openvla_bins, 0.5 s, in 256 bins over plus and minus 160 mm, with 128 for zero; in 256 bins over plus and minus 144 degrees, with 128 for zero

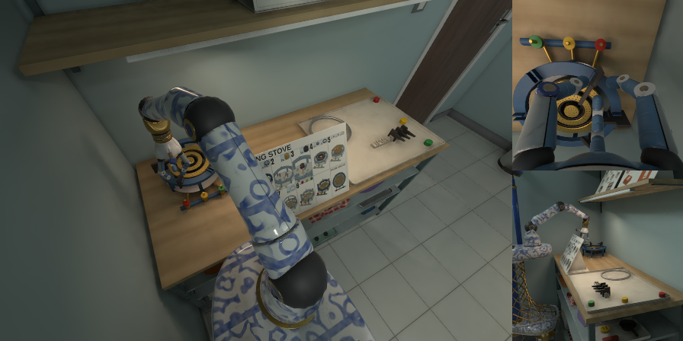R -297 6 812, 3 74 67, -100 2 2, 31, tips 0 -23 146, 20 12 146, -20 12 146. Base. Camera 1600, 0 -61 -79

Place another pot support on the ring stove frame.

184 101 144 132 139 141 66 128 128 128 128 128 128 128 128 128 128 128 128
